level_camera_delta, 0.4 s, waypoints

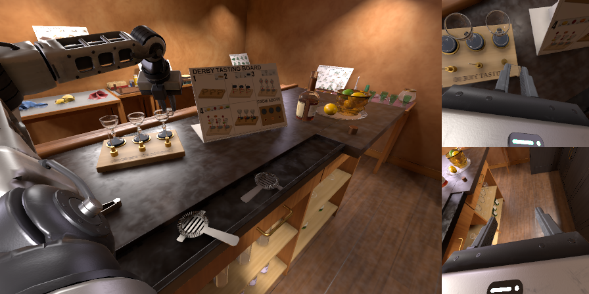R 519 136 65, 55 53 65, 77 0 -64, 76. L -165 200 604, -1 86 50, 100 0 2, 20. Base. Head 48 30. Camera 382, 0 50 87, 100 0 0

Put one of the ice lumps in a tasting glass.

R500500500500500500500 L334500531500457500497 B500500500 E499500
